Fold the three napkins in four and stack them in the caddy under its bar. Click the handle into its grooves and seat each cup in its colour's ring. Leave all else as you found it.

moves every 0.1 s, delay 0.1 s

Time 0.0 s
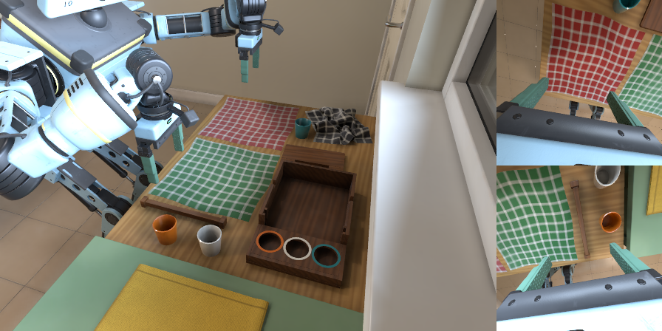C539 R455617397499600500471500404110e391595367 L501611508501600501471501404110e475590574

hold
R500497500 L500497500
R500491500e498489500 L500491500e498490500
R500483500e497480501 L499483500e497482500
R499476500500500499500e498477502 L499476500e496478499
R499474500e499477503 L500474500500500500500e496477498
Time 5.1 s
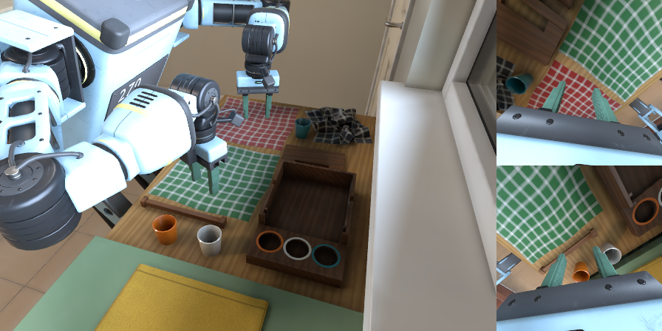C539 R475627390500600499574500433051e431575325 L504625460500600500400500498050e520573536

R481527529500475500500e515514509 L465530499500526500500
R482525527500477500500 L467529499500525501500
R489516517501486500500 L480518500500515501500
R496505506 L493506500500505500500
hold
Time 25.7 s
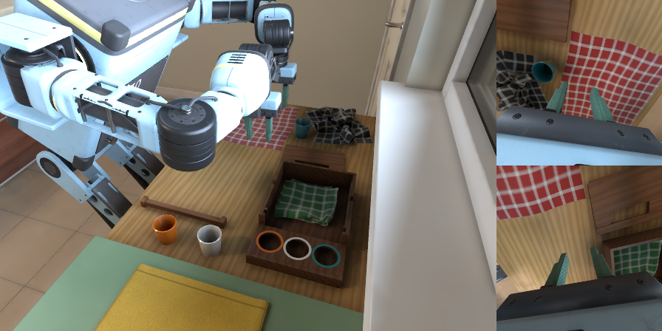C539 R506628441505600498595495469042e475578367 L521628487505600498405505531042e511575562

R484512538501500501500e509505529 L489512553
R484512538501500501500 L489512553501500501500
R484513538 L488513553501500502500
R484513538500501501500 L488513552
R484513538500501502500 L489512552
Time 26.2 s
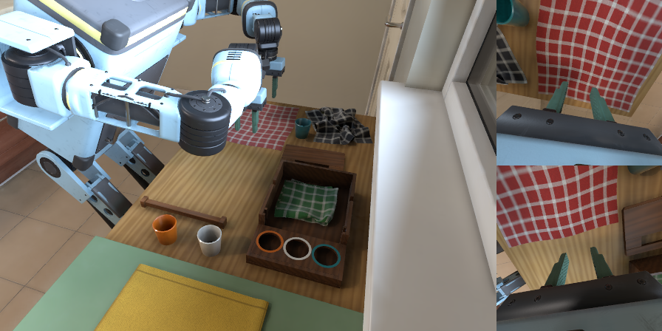C539 R497635462503600499595497468042e479582383 L515634515502600499405502532042e489573587

R485512535 L490511549501501501500
R491507522 L493507531
R497502507
hold
hold
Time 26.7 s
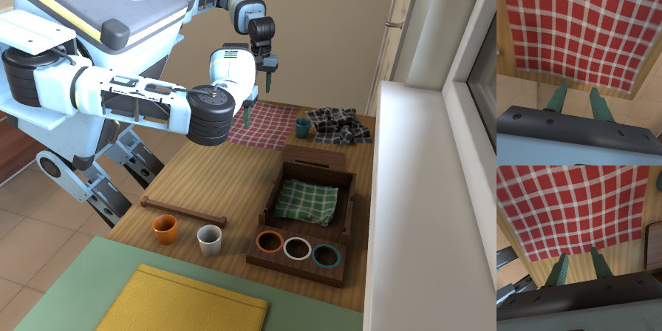C539 R492639473501600499595498468042e480586396 L511638532501600499405501532042e471568598

L500500500
hold
R500507499 L500506500
R500519498 L500518498
R500525498 L501525498
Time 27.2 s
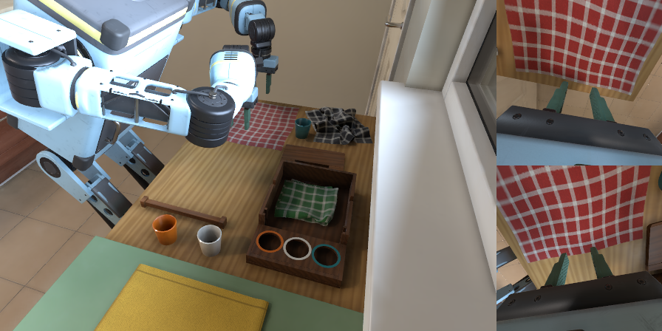C539 R492641473501600499595498468042e480587396 L511640532501600500405501532042e472568597

R500524498 L501524498
R500520499 L500520499
R500517499e499504500 L499517500
R500512500500500500492e499502500 L500511500500500500491
R500507500
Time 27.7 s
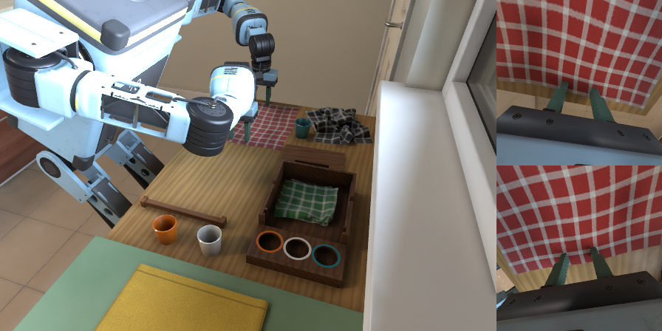C539 R492651473501600499595499468042e478592396 L512651531501600500405501532042e475571596

R501507499500501500490 L501504500500500500490
R502507499500501499490 L502505500499500500490
R501507499500500499490 L502505500499500499490
R501507499 L501504500
R502506498499500500491 L501504500500500500491
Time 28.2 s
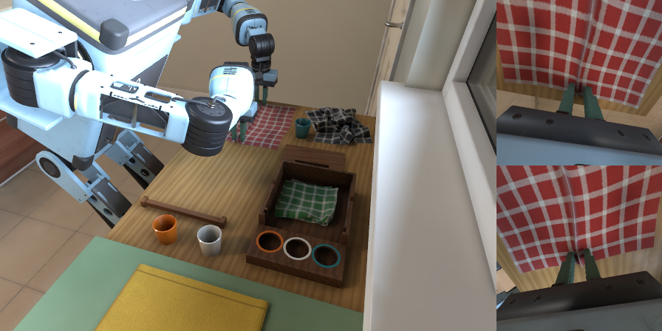C539 R492651473501600500595499468018e478592396 L511651531501600499405501532018e475571596

L501503500
R501505499500500500495 L501502500500500500495
R501505499500500499495 L501502500500500499495
hold
hold
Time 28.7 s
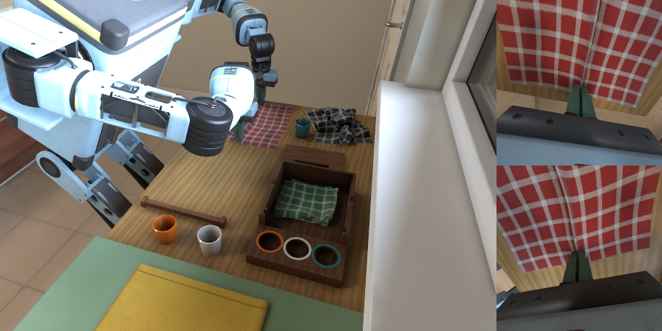C539 R492651473501600500595499468002e478592396 L512651531501600500405501532002e475572595

R499485499500500502500 L499483501500500502500
R498465499501500503500 L498464501501500503500
R496454499501500503500 L496455499501500503500
R493456496501500503500 L493457495501500504500
R490460489501500503500 L489461488501500504500
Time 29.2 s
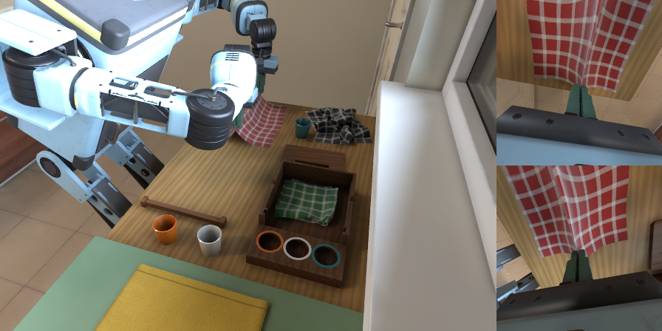C539 R490636472497600501595503468002e480587395 L510636530497600501405497532002e473569597

R486464481501500504500 L485464481502500504500
R482467474502499505500e499486473 L481467474502499505500
R480470470502499505500e497479467 L479470469501499505500e530498484
R481476465501500504500e494477464 L480477465501500504500e535496478
R482482462500500503500e490485461 L483483462501500503500e540497472
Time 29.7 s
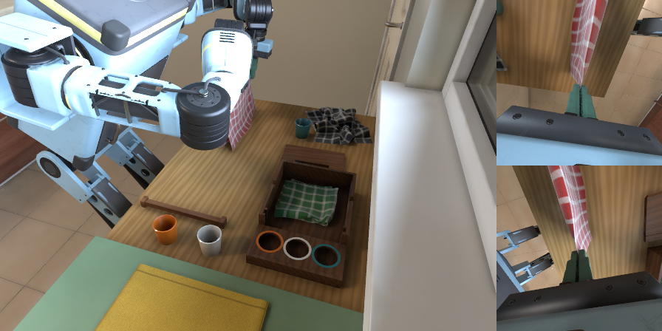C539 R482618459490599504594510469002e480578382 L501618518490599503406490531002e482568592

R484491458e486496459 L484491458
R485496456e482500457 L485495456
R482499456500500501500 L482498456500500501500
R477500458 L479499457500500502500
R474500460500500502500 L475500459
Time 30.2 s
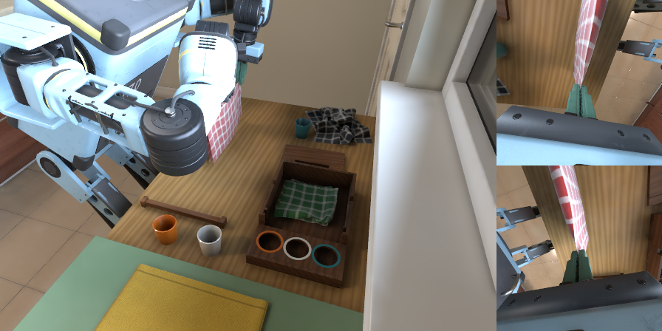C539 R473614436488599504594513469002e471575360 L492614495488599504406487531002e504568572

R476502463 L477502462500500502500
R496510473500499502500 L497510473
R520518484500500502500 L520518484500500502500e504508490
R534522489500500503500 L533523490500500503500
R537522489501500503500 L537523490500500503500
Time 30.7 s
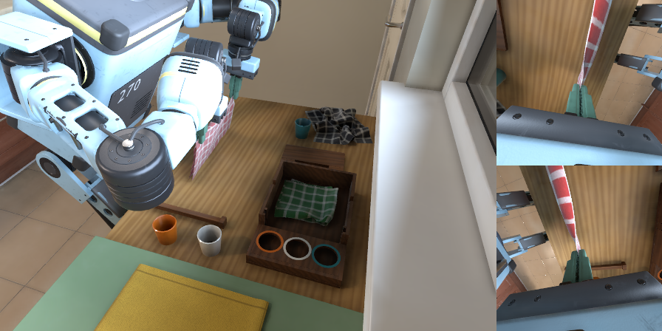C539 R472619422485599505594516469002e460578345 L491619480485599505406484531002e515571553

R536523487501500502500 L535523489501500502500
R534525487501500502500 L534525489501500502500
R532527489501500502500e502508504 L533528489501500502500
R531529490500500502500 L531529491500500502500
R528530491500500501500 L527530492500500502500e502511489
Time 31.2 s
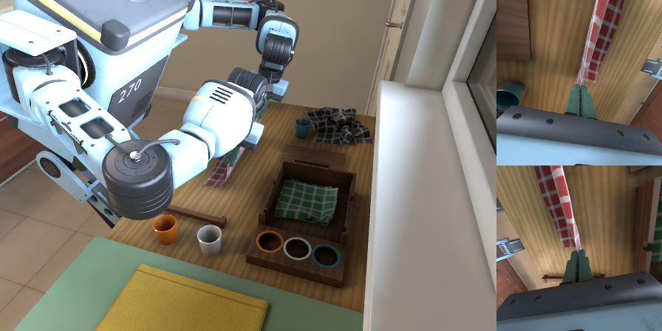C539 R490633415479598507593522469002e459584345 L509633474479598507407478531002e517578548

R524530492501500501500 L524530493e502509487
R520530493 L520530494501500501500
R517527494500500500500 L517528495
R510517497 L511517498
R504506499
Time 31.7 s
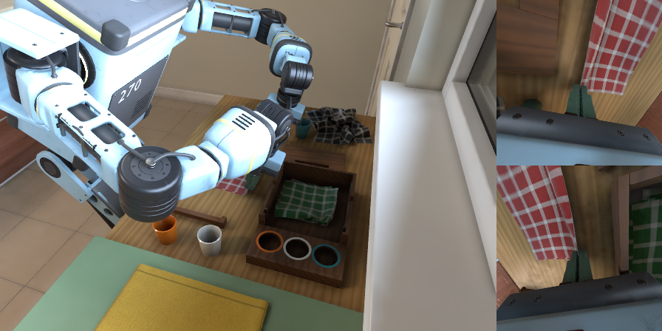C539 R501648412477597508592525470002e460590350 L520648470476597508408475530002e517585542

L500500501
hold
R500500500500500500520 L500501500500500500520
hold
hold
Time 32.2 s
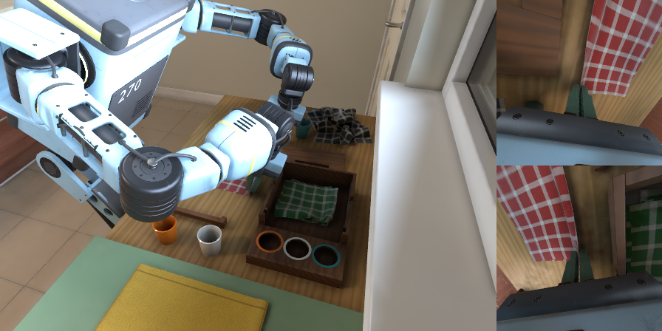C539 R502649412477597508592524470012e461591350 L521649470476597508408475530010e517585541

L500499500
R500497501500501500500 L500497499500501499500
R499484503498504496500 L503484497498504496500
R495472507497508493513 L506472493496508493513
R484473516496516492500 L504473489494515493500
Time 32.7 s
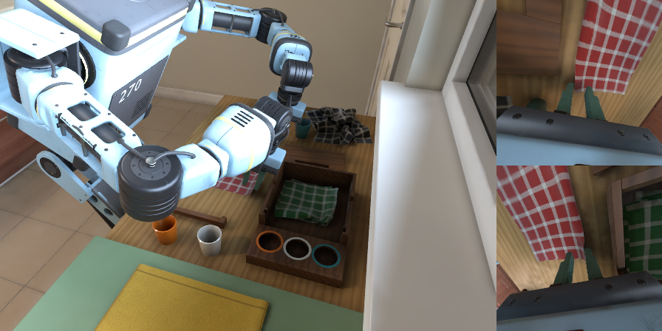C539 R501644413481598507592520466022e461590350 L522644469481598507408480534022e518584542

R473482524497523493521 L499482486494523495518
R467488528497527493500e500499500 L496488485494527495500
R464490530497529494511e505500506 L495490484494528495511
R463491531498529494500 L494490484494528496500
R466492530498529495504 L494492483494529496504e503494490
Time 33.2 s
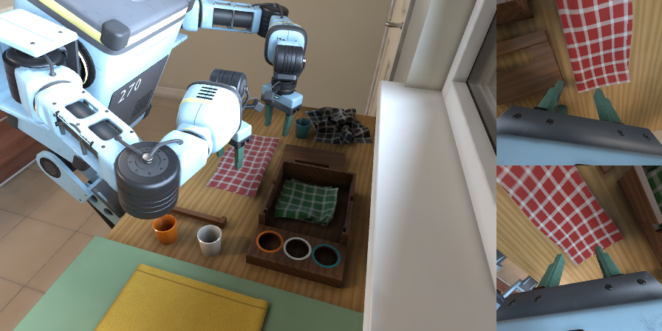C539 R485635426499600505569505427058e461588349 L520636462492600502432494573058e519579539

R477495528498530496500 L492495481495529497500e503495487
R489500527499531498500 L489499480497529498500e503498482
R502504526500531500500 L487504478499530499500
R511507524500530500500e516497525 L486507477500530500500
R514508521500530500500e514494523 L486508478500530500500
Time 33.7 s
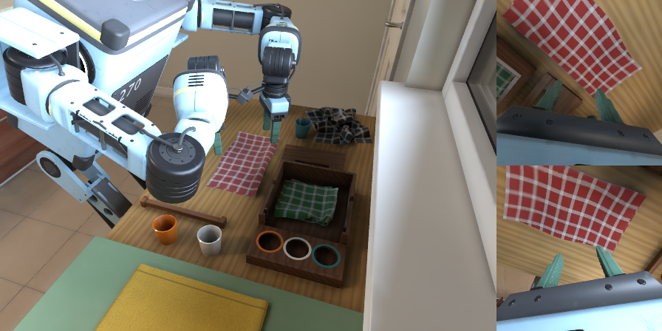C539 R478635441506600501519499402062e468592362 L515635451496600499481500598062e521578531

R514508519501529500500e509502521 L486508481499529500500
R513509515501527500500 L487509485499527500500
R512509511501524500500 L489509489500524500500
R507505506500515500500 L493505493500514500500
R502502502
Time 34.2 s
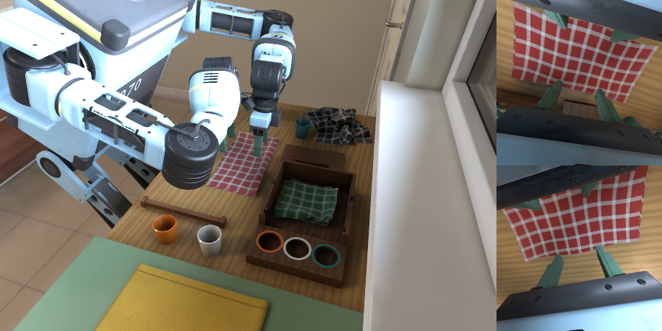C539 R485639449506600498470500405062e473594372 L508639442496600501530500595062e521580519

hold
L500500501500500500500
hold
R500502500 L501503500
R502514499500499500500 L502515499
R504527498 L503527499500499500500
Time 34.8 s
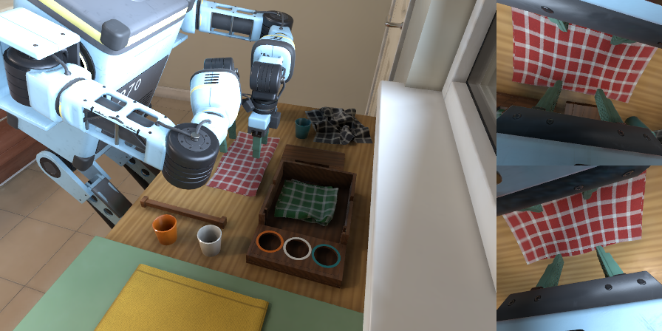C539 R485640449506600498469500405062e473594373 L508641442496600501531500595062e521581518

R503529498500499500500 L503529499
R501523499501499500489 L502523500500499499489
R500512500 L500512500
R500504500500500500479 L500505500500500500490
L500505500500500501490
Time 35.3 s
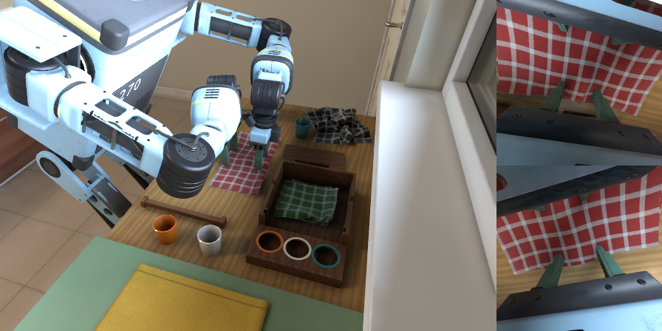C539 R486651449506600498470500405063e470600373 L509651442497600501530500595050e520586518

R500504500500500500490 L500505501500500501490
R500504500501500500490 L500505501500500501490
R500504499501501500490 L500505501500500501490
R500504499500501500490 L500505500500500501490
R501504500500500500490 L500505500500500501490
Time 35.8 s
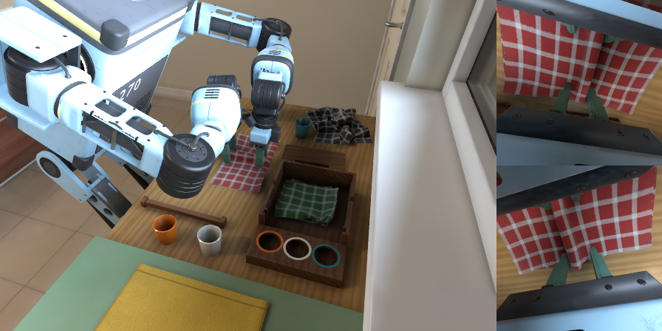C539 R486651449506600498470500405038e470600373 L509651442497600501530500595024e520586518

R501504500500500500490 L500505501500500501490
R500503500501500500490 L499505501500500501490
R500503500501500500490 L500504501500500500493
R500502500500500500490 L500504501500500500493
R501502500500500500491 L500503501500500501495
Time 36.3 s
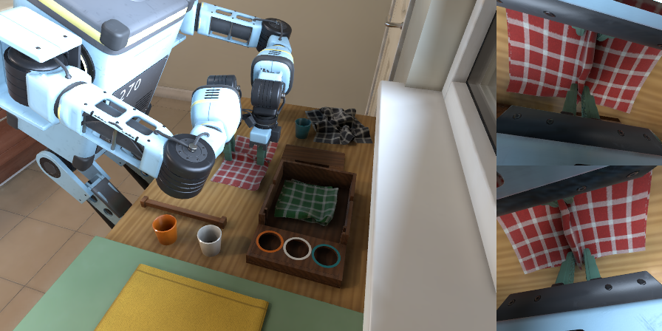C539 R486651449506600498470500405012e470600373 L509651441497600501530500595009e520586518

R501502500500500500495
hold
hold
hold
R500481499e505488499 L500483500e503487500
R500461498500499500500e509478498 L500462500500498500500
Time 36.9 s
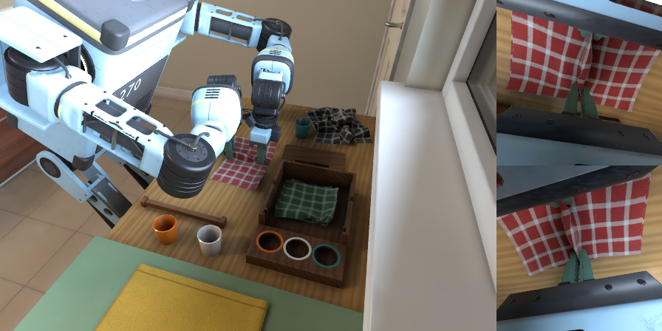C539 R486650449506600498470500405005e470600373 L509650442496600501531500595007e520586518

R500454495500495499500e508474495 L501453499500494500500
R500459490500489500500e506467489 L500458498500489500500
R502464481500481500500e501462478 L501464496500481500500
R503470474500474500500e495467474 L502471495500474501500
R503473470499470500500e489478469 L502474493500471501500
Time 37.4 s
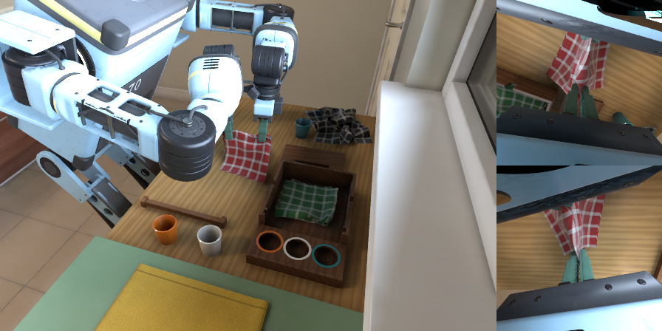C539 R487628443507600499491500400005e473584367 L509628441496600500508501600007e522575518

R503475469499469500500e486484470 L501475493500469500500
R505479468499469500500e484485471 L500479491500469500500
R507485467499469500500 L499485488500469501500
R509491465499468500500 L497491484500468501500
R511497464499469500500 L495497482501469501500
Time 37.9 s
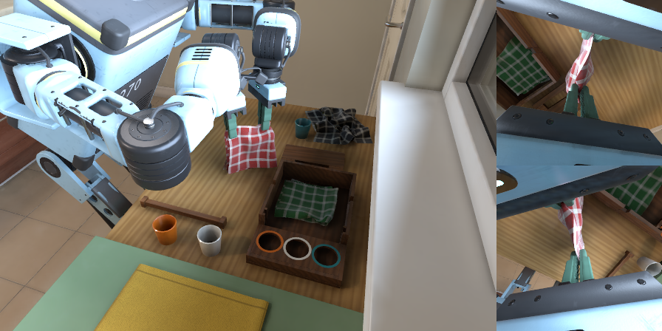C539 R490617425506600502548499412004e466574351 L509617435496600497452501588007e522570515

R512500464499469500500 L495500480500469500500
R513501464499468500500 L495501479500469500500
R514501465499469500500 L496502480500470500500e497498481
R516502466499472499500 L500503480500472500500e497498483
R523506470499479498500 L512506481499479499500e497500486
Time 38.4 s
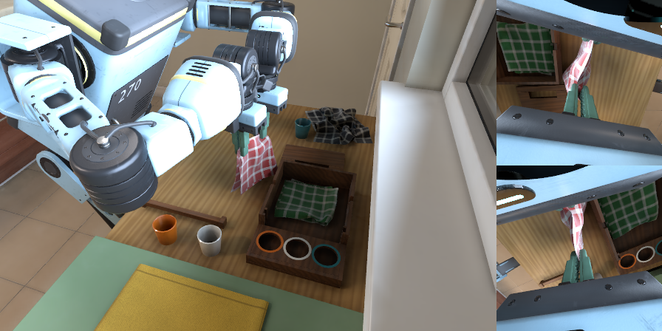C539 R497617406503600504588499452004e454574339 L507617425499600495412501548007e521569505

R532510475499486497500 L524509483499486498500
R539514480498493496500e505503505 L535514485498493497500
R543517484498498495500 L542518485498498495500
R544519485498500495500 L545521486499500495500
R543522485498500495500 L543523487499501495500
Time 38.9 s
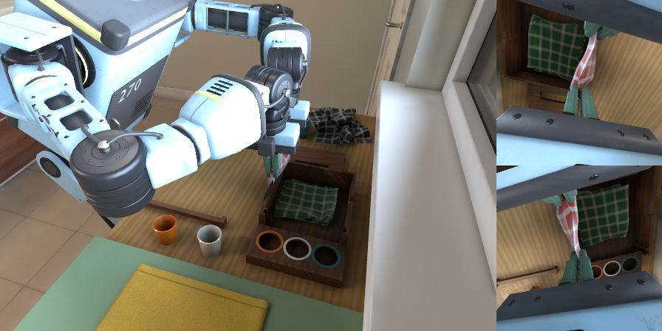C539 R516624394509600503595493469004e454576339 L523624415505600493405507530007e519571498

R540524486498500495500 L540525488498501495500
R536526488498500495500 L537528490498500495500
R532528489498500495500 L533528491498500494500
R530527490498501494500 L530528492499501494500
R527525491498501494500 L527526492499501494500e492509486
